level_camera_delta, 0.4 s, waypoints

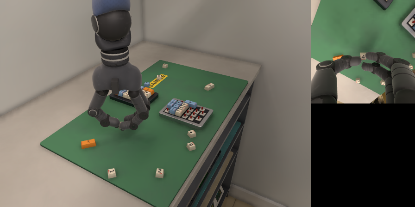R -91 407 516, -1 100 -1, 100 1 2, 4, tips 0 -16 159, 15 15 161, -15 7 158. Base. Camera 458, -1 55 83, 100 1 0

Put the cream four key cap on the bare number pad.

R581493533500451499496t500505497i500494497m500500500 B500500500
